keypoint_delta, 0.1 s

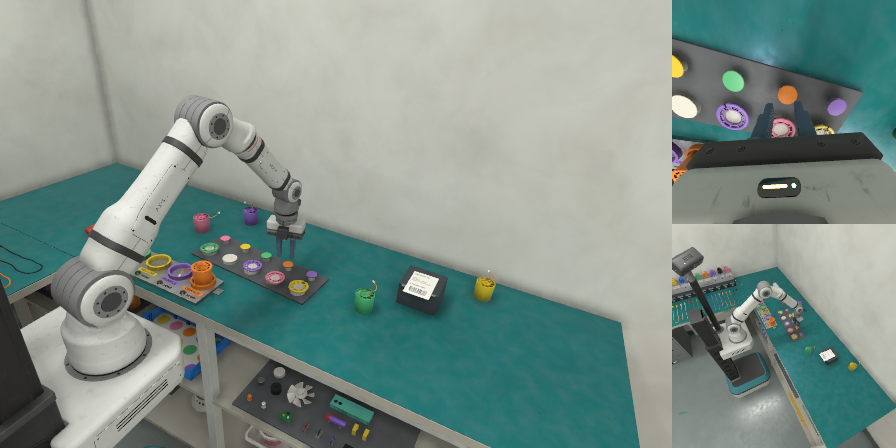R -106 736 1118, 0 100 0, 98 0 -18, 29. Base. Camera 807, 3 48 87, 100 -7 0

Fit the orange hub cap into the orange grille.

R500500500485500502515500497
